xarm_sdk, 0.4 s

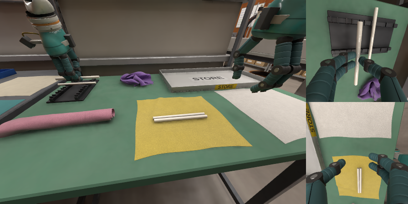R 418 -283 110, 9 0 -100, -100 -1 -9, 50, tips 0 -34 145, 12 33 147, -12 34 147. L 621 202 76, 30 -1 -95, 95 -1 30, 4, tips 0 12 145, 12 -9 147, -12 -10 147. Base. Head -9 31. Camera 197 -13 201, 84 -13 -52, -15 -99 0
right.set_servo_cartesian([417.5, -283.3, 109.6, -174.8, 0.1, -89.4])
right.set_gripper_position(338)
right.move_thumb(0.0, -33.9, 145.4)
right.move_index(11.5, 33.1, 146.8)
right.move_middle(-11.5, 33.6, 147.0)
left.set_servo_cartesian([620.8, 201.7, 76.1, 162.6, 0.2, 89.6])
left.set_gripper_position(29)
left.move_thumb(0.0, 11.7, 145.2)
left.move_index(11.5, -9.5, 147.2)
left.move_middle(-11.5, -9.8, 147.0)
base.move(0.0, 0.0, 0.0)
head.move(-8.5, 31.4)

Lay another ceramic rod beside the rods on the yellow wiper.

right.set_servo_cartesian([417.5, -283.3, 109.3, -174.8, 0.1, -89.4])
right.move_thumb(0.0, -34.2, 145.4)
right.move_index(11.5, 32.8, 146.8)
right.move_middle(-11.5, 33.9, 146.4)
left.set_servo_cartesian([577.0, 143.4, 78.0, 162.8, 0.2, 89.6])
left.set_gripper_position(0)
left.move_thumb(0.0, 2.5, 141.3)
left.move_index(11.5, -1.6, 144.0)
left.move_middle(-11.5, -2.1, 144.2)
base.move(0.0, 0.1, 0.0)
